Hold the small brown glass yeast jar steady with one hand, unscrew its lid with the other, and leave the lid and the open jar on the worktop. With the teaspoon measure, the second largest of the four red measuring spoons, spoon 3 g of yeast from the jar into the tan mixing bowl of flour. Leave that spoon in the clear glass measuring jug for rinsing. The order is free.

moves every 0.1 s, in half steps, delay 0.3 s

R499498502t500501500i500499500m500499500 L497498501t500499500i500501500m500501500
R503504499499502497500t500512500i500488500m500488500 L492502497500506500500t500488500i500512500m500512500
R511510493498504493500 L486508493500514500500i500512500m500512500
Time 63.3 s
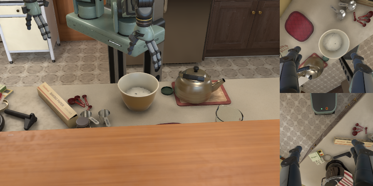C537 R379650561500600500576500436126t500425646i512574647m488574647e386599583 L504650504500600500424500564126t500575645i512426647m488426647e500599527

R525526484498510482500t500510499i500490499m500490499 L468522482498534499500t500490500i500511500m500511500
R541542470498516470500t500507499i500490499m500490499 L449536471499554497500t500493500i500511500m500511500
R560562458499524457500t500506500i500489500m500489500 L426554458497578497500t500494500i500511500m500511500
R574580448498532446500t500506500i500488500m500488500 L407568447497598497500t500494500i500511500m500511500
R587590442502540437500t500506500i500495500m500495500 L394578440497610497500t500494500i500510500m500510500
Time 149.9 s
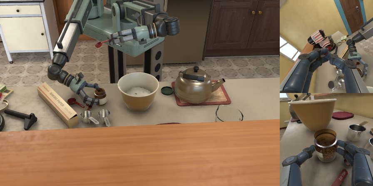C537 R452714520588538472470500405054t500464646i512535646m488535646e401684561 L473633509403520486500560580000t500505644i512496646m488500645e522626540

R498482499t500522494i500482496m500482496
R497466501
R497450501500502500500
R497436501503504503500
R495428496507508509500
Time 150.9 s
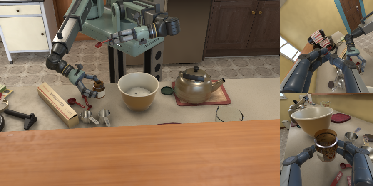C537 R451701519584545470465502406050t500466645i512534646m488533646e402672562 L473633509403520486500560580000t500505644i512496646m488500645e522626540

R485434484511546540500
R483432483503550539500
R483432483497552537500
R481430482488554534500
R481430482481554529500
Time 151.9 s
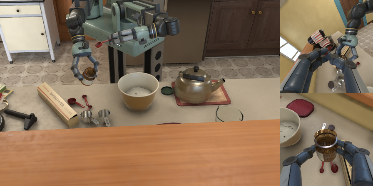C537 R443676511524572435418479447050t500466645i512534646m488533646e425635575 L473633509403520486500560580000t500505644i512496646m488500645e522626540

R478434484445522510500
R480440486451514516500
R483444489459508525500
R484452492469502538500 L494500500
R482456496478500547500 L489502500
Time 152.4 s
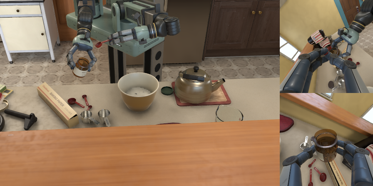C537 R438662507500546411412458478050t500466645i512533646m488533646e434636585 L473633509403520486500560580000t500505644i512496646m488500645e522626540

R484462498485500554500 L481504499
R484464498488500557500 L474508497
R485468499489500558500 L465510496
R485470499491500559500 L460512494
R487474500491500554500 L459512496
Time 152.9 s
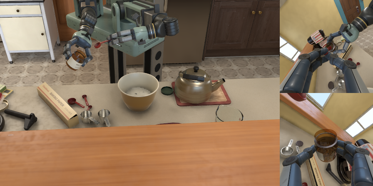C537 R435653505489528405427432489050t500466645i512533646m488533646e436638588 L472633508403520486500560580000t500505644i512496646m488500645e522626540

R489478500493500549500 L463512495
R494482500493500538500 L472508496
R496486501495500526500 L480506497
L487502500
hold
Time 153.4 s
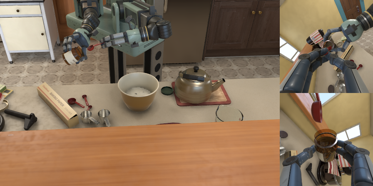C537 R432647505481516403458410493050t500466645i512533646m488533646e439639588 L465636507403520486500560580000t500505644i512496646m488500645e516628539

R497498501499502502500
R497498501
hold
R497498501500500500500
hold
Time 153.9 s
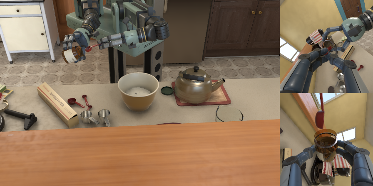C537 R432646505479513403466406495050t500466645i512533646m488533646e439640589 L463637507403520486500560580000t500505644i512496646m488500645e514629539

hold
hold
hold
R497496501499500504500 L486506497499500504500
R497494501499500508500 L476512496499500508500
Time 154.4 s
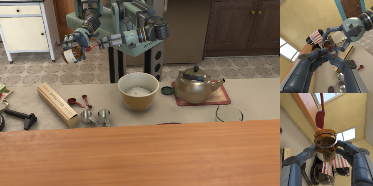C537 R432646505479513403466406495050t500466645i512533646m488533646e439640588 L463637507403520486500560580000t500505644i512496646m488500645e514629539

R497494501498500512500 L466520494498500510500
R497494501498500512500 L462520494498500512500
R497494501498500512500 L461520496498500512500
R497494501497500514500 L459520496497500514500
R496492501496500524500 L459528496496500524500
